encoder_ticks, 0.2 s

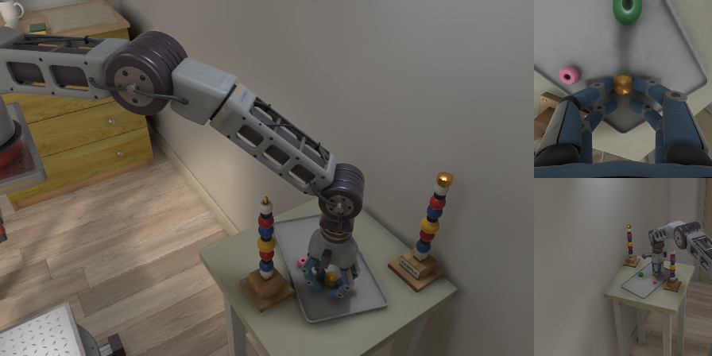R joints 46 81 45 0 55 14, 713 -540 23, -1 1 -100, 50 -86 -1, 24, tips 18 -19 146, 18 20 146, -18 17 145, -18 -17 146. Torso joints 552. Camera 297 -957 761, 42 66 -62, 84 -54 0
2572,2968,2558,2048,2673,2205,24,18,-19,146,18,20,146,-18,17,145,-18,-17,146,552

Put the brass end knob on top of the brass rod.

2572,2968,2558,2049,2673,2205,7,18,-6,141,18,0,138,-18,1,139,-18,-1,139,552
